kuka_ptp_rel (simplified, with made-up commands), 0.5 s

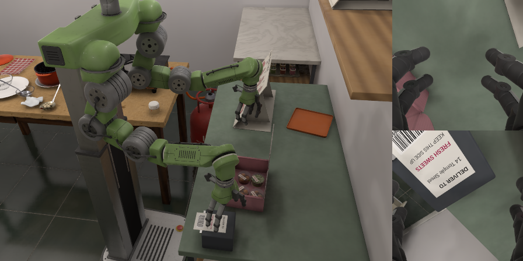R joints 9 -27 88 43 44 -126 -25, 482 -267 128, 5 -2 -100, 50 87 1, 126, tips 19 -74 146, 18 74 147, -18 74 146, -18 -74 147. L joints 10 -24 93 39 52 -137 -78, 481 269 166, 0 0 -100, 50 87 0, 62, tips 19 39 146, 18 -39 147, -18 -39 147, -18 39 147. Torso joints 775. Base. Camera 619 -1052 1098, -23 76 -61, 97 25 -4

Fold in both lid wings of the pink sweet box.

R: PTP_REL {A1 0.09, A2 0.50, A3 -0.31, A4 -0.33, A5 -0.01, A6 0.08, A7 -0.13}
R: GRIP(125.8)
L: PTP_REL {A1 -0.18, A2 0.45, A3 -0.19, A4 -0.33, A5 -0.07, A6 0.01, A7 0.15}
L: GRIP(61.9)
SET_base({forward 4.0, left -4.0, turn_left 1.42})
